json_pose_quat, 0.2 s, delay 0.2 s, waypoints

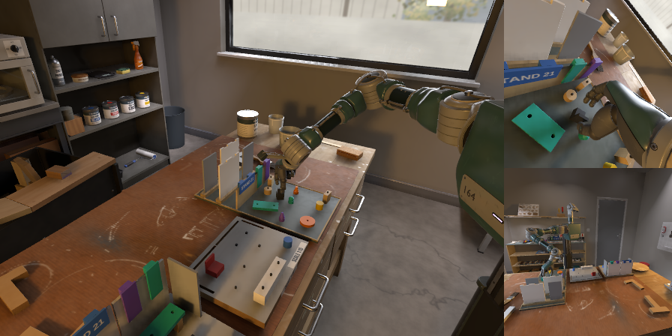R 411 -476 66, 0 0 -100, 8 -100 0, 41, tips 15 18 124, 24 74 125, 6 75 125, -10 40 66, -21 39 59. Base. Camera 535 458 656, -2 -87 -49, -100 0 2
{"arm": {"position": [0.411, -0.476, 0.066], "rotation": [0.000, -0.999, -0.042, 0.001], "gripper": 0.041, "thumb": [0.015, 0.018, 0.124], "index": [0.024, 0.074, 0.125], "middle": [0.006, 0.075, 0.125], "ring": [-0.010, 0.040, 0.066], "little": [-0.021, 0.039, 0.059]}, "base": [0.000, 0.000, 0.000]}

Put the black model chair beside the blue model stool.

{"arm": {"position": [0.411, -0.476, 0.036], "rotation": [-0.001, -0.999, -0.047, 0.000], "thumb": [0.015, 0.019, 0.124], "ring": [-0.010, 0.040, 0.064]}, "base": [-0.001, 0.000, 0.000]}
